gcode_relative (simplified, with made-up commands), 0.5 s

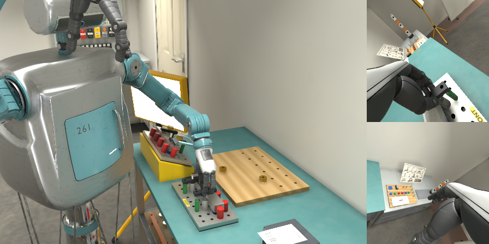R 452 -280 661, 0 0 -100, 100 0 0, 96, tips 15 -12 123, 21 106 124, 4 106 125. L 365 229 98, 0 -4 -100, -81 58 -3, 14, tips 16 -30 124, 24 -59 125, 6 -60 125. Base. Camera 896 -704 767, -51 78 -37, 84 54 -2

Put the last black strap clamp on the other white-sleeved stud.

T2 G91 G1 X-0.1 Y-0.4 Z-11.8 A0.0 B0.0 C0.0 S0.0
